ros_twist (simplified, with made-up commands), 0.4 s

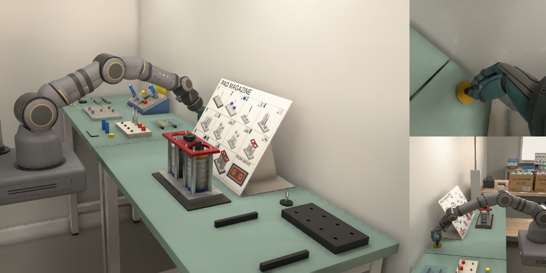R 693 113 888, 0 -1 -100, 99 -14 0, 9, tips 13 28 104, 20 50 105, 5 50 105. Base. Camera -56 -1267 1340, 45 84 -29, 88 -47 3

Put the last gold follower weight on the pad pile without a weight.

twist: {linear: {x: -0.026, y: -0.014, z: 0.156}, angular: {x: 0.00, y: 0.00, z: 0.00}}
gripper: {position: 0.000}
thumb: {thumb_x: 0.000, thumb_y: 0.000, thumb_z: 0.000}
index: {index_x: -0.001, index_y: -0.003, index_z: -0.001}
middle: {middle_x: 0.000, middle_y: 0.000, middle_z: 0.000}
cmd_vel: {linear: {x: 0.000, y: 0.000}, angular: {z: 0.000}}
